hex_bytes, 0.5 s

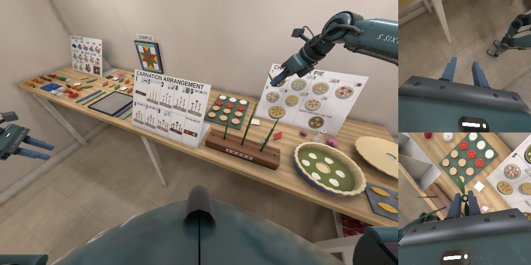R 304 242 516, -30 87 40, 81 0 59, 17. L -572 414 299, 46 87 17, 36 -1 -93, 37. Base. Head 0 46. Camera 534, 0 72 70, 100 0 0

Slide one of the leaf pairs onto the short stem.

800800800800800800E87800800800800800800AA7882C0C5DF800800
